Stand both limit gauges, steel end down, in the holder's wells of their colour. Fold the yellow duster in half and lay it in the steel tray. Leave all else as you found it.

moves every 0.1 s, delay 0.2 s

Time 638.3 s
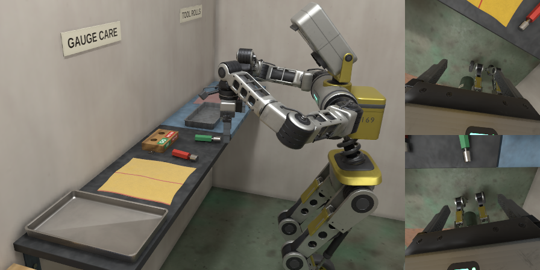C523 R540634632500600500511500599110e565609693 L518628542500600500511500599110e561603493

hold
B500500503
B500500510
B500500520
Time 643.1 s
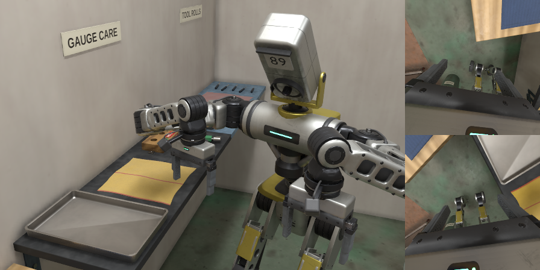C523 R491634469500600500425500566110e455609524 L552628400500600500425500566110e617603408

B500500476
R499500501 L498500500 B501500467
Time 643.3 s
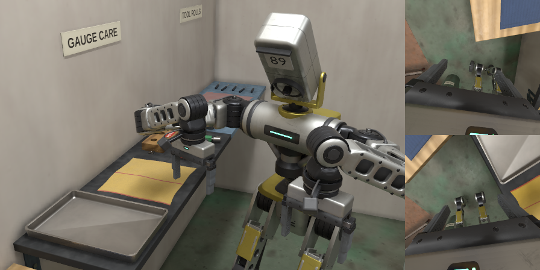C523 R490634472500600500427500568110e455609527 L549628401500600500427500568110e615603407

R499500501 B501500459
B500500451
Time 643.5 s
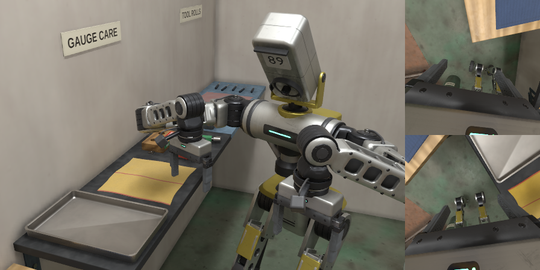C523 R487634476500600500431500572110e455609533 L542628402500600500431500572110e609603405

B500500444
B500500437
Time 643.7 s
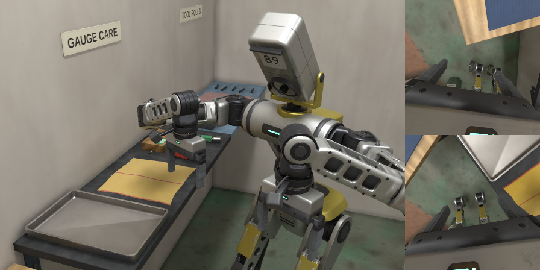C523 R483634484500600500437500577110e456609541 L532628405500600500436500577110e600603403

L499500500 B500500432
B500500428
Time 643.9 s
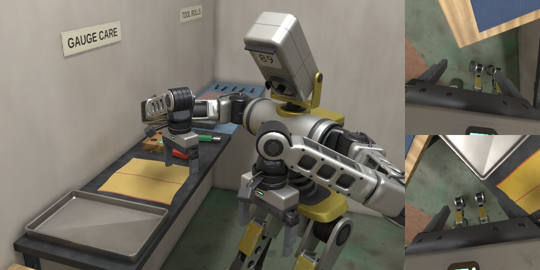C523 R479634493500600500445500583110e458609553 L520628410500600500445500583110e588603401

R500500501 B500500424
B500500421
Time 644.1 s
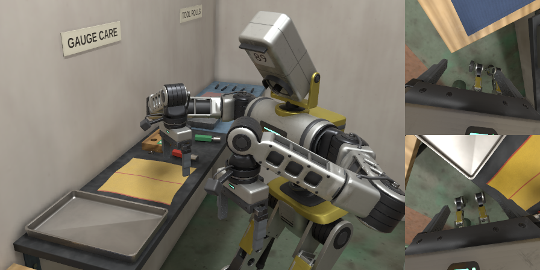C523 R476634501500600500452500588110e461609565 L510628415500600500452500588110e574603400

L500500501 B500500420
B500500420
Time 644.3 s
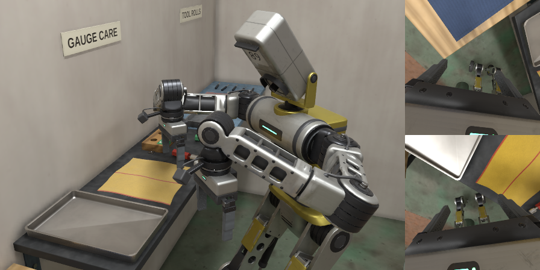C523 R473634516500600500466500594110e467609579 L493628426500600500466500594110e558603401

B500500421
B500500423
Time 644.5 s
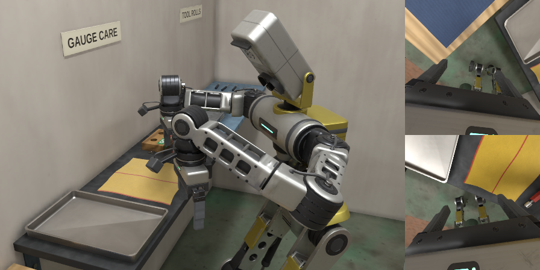C523 R473634529500600500478500597110e474609592 L482628437500600500477500597110e543603404

B500500426
B500500429
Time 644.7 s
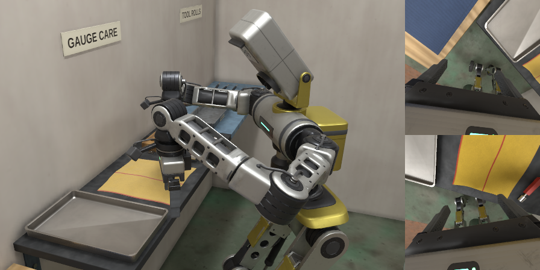C523 R474634541500600500489500599110e483609603 L472628448500600500489500599110e528603408

B500500434
B500500440
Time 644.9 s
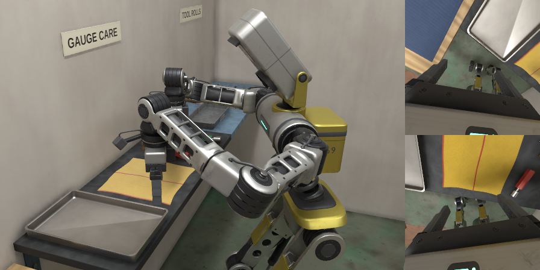C523 R476634551500600500500500600110e492609613 L464628460500600500500500600110e515603414

L500500499 B500500447
R500500499 B500500455
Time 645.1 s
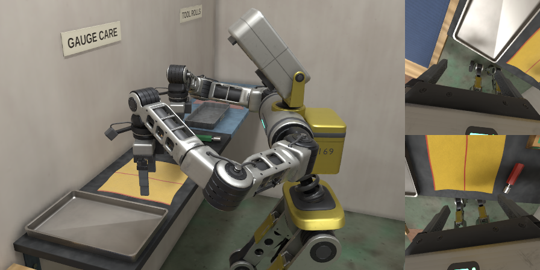C523 R478634558500600500507500600110e500609620 L459628468500600500507500600110e505603420

B500500463
B500500471
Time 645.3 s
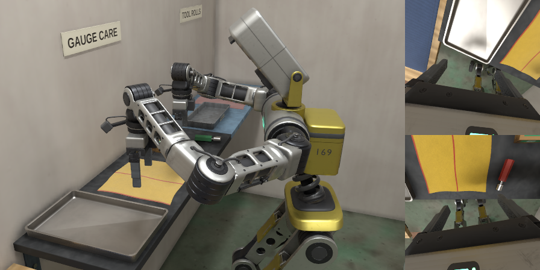C523 R481634566500600500515500599110e507609625 L455628478500600500515500599110e497603425

L500500499 B500500479
B500500489
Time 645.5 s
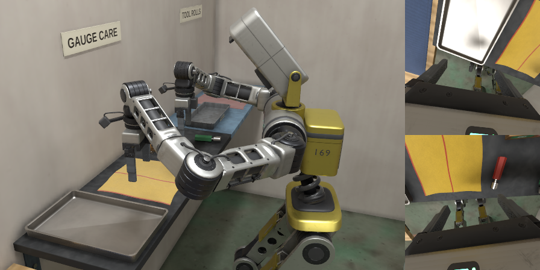C523 R482634569500600500519500598110e512609628 L453628481500600500519500598110e493603429

R499500499 L501500499
hold
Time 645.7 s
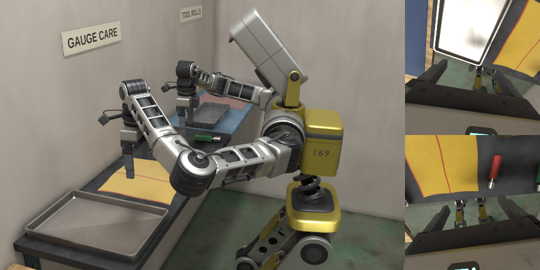C523 R483634571500600500521500598110e514609629 L452628484500600500521500598110e491603431

hold
hold
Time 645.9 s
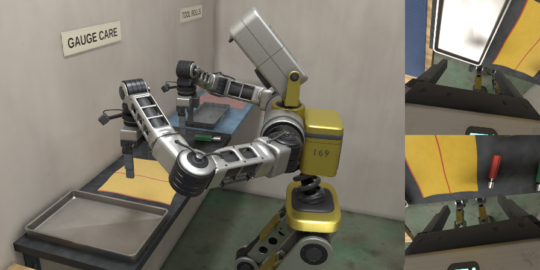C523 R483634571500600500521500598110e513609629 L453628483500600500520500598110e491603430

R497509510498503495491e506498508 L505506509500501501495e501499499
R494517520497506490484e512495514 L511512519501501503487e501494500
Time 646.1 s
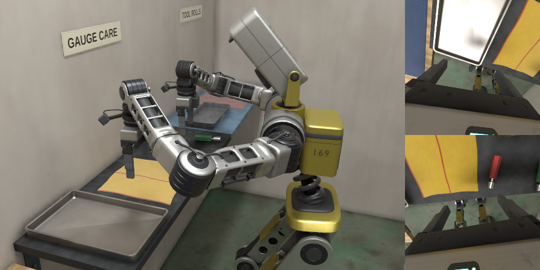C523 R483634571500600500521500598110e513609629 L453628483500600500520500598110e491603430

R494520523496508489500e513494514 L516518530501502504500e500491502
R495519521496507490492e511493512 L520522536501502504491e496497506
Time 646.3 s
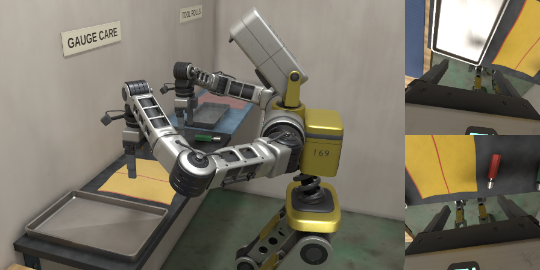C523 R481639576510599497526501596094e516608632 L455632489497600500522500598097e491602430

R494519520496506490500e509493509 L522524539502502505500e491504512
R493519520496507490493e507495506 L523525540502503505491e488507516
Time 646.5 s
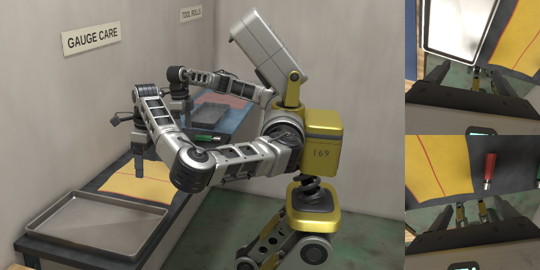C523 R480642579515599494531501595086e518607635 L459636495494600501523501597088e490601432

R494520520496507491500e504502505 L523525541502503505500e487505520
R494520519496507491493 L523525541502503505491
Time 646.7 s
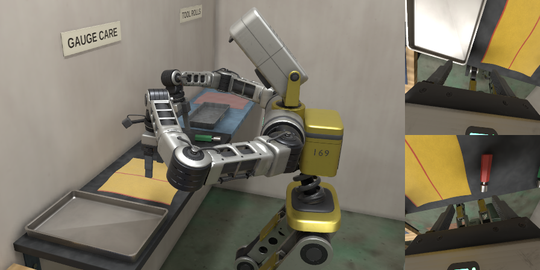C523 R478648585524596489537501593079e520606636 L465643507489599502526500597079e488603435

R494521520496507491500 L522525541502503505500
R494521519496506491494 L522525540502503505493
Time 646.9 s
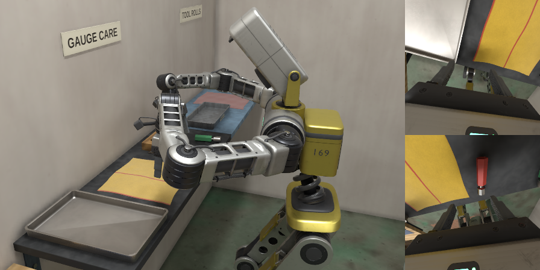C523 R477651588529595486541502591072e520608637 L469647513486599503527500596070e484604441

R495519517496505491500 L521524538502502505500
R495517515497505493496 L520521534502502505497
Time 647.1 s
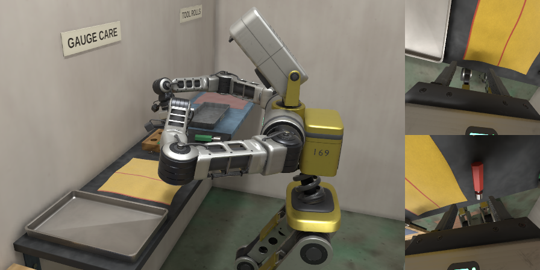C523 R475657593536591480546501589066e520611637 L475654525482598505529501596063e481605448

R496515513498505494500 L515516526
R497512510498504495500 L509510517501501502500
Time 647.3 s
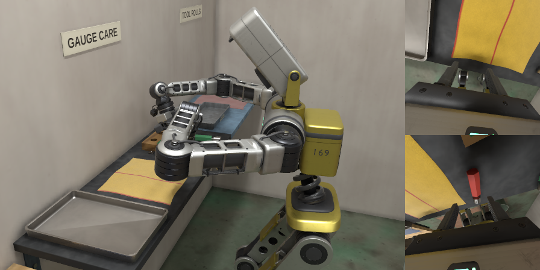C523 R474660596539589477549501587062e519613636 L478657530479598506530501595060e478607456

R498507505 L504505508
hold
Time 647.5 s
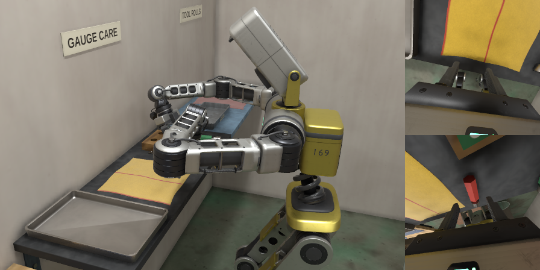C523 R474662598542587474552500586062e519615635 L480660534477597507531501595060e477608460

R500500500500500500500
hold
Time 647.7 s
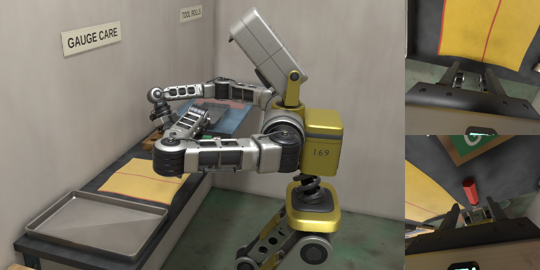C523 R474663599543587474552500586062e519615635 L480660535477597507531500595060e477609461

hold
R499513500
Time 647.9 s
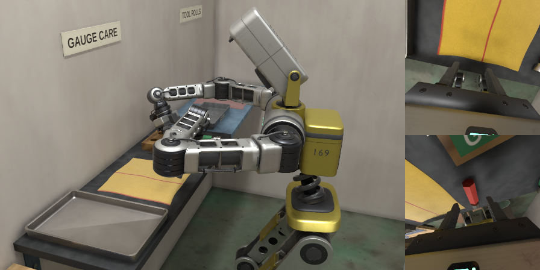C523 R474663599543587474552500586062e519615635 L480660535477597507531500595060e477609460

R498525500
R499528501
